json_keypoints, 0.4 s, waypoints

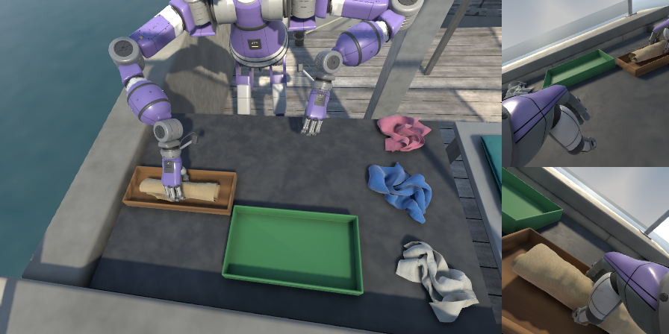R 646 -231 834, 5 3 -100, 100 -7 5, 47, tips 16 16 124, 21 79 126, 4 78 125, -13 76 122. L 421 196 902, 0 -24 -97, -100 3 0, 32, tips 14 -23 124, 21 -71 126, 4 -71 125, -13 -71 122. Base. Camera 1050 122 1647, -52 -12 -85, -7 99 -11
{"right": {"points": [639.9, -234.4, 953.8, 612.7, -228.3, 832.3, 679.9, -233.2, 835.8], "thumb": [15.6, 16.4, 124.5], "index": [20.7, 79.3, 125.7], "middle": [4.1, 78.5, 125.3], "ring": [-13.1, 75.9, 122.2]}, "left": {"points": [421.3, 224.5, 1018.8, 394.7, 196.2, 902.3, 447.0, 194.8, 902.4], "thumb": [14.4, -23.4, 124.5], "index": [21.0, -70.6, 125.7], "middle": [3.9, -70.8, 125.5], "ring": [-12.8, -71.3, 121.6]}, "base": [0.0, 0.0, 0.000]}

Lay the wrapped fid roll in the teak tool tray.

{"right": {"points": [640.6, -234.4, 950.8, 616.7, -228.2, 830.4, 669.5, -232.1, 831.4], "thumb": [15.3, 24.2, 123.4], "index": [20.7, 75.0, 125.4], "middle": [4.2, 76.6, 124.9], "ring": [-13.0, 73.6, 121.9]}, "left": {"points": [421.2, 224.5, 1018.8, 394.5, 196.2, 902.3, 447.0, 194.8, 902.4], "thumb": [14.6, -23.8, 124.5], "middle": [3.9, -70.8, 125.4], "ring": [-12.7, -70.6, 121.6]}, "base": [0.1, -0.1, 0.000]}
